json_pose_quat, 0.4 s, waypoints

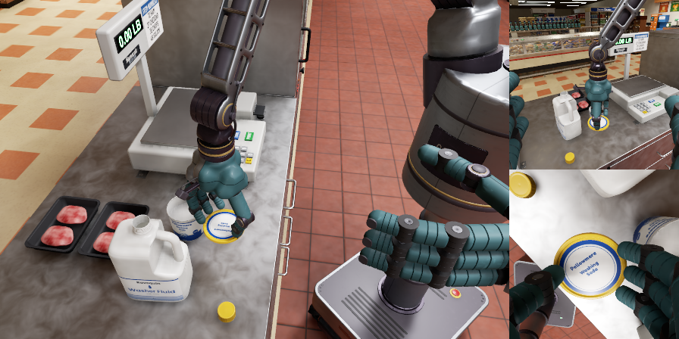R 731 -280 157, 1 -1 -100, 18 -98 1, 86, tips 0 -58 232, 37 45 235, 0 56 235, -37 46 235. L 616 122 516, 30 -95 -7, -95 -30 -3, 202, tips 0 120 232, 37 -117 234, 0 -117 234, -37 -117 234. Camera 1040 294 921, -44 -60 -67, -81 59 0
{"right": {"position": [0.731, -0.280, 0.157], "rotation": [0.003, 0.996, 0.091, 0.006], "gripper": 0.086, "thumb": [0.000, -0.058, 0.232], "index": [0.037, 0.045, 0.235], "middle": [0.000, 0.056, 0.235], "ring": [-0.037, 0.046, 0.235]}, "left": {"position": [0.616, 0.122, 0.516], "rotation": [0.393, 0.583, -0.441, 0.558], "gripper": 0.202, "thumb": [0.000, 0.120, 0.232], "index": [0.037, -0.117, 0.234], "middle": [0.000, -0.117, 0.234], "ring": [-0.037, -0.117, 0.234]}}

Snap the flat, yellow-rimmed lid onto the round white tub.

{"right": {"position": [0.740, -0.388, 0.180], "rotation": [0.001, 0.994, 0.111, 0.001], "gripper": 0.071, "thumb": [0.000, -0.051, 0.231], "index": [0.037, 0.038, 0.234], "ring": [-0.037, 0.042, 0.234]}, "left": {"position": [0.617, 0.121, 0.515], "rotation": [0.392, 0.583, -0.442, 0.558]}}
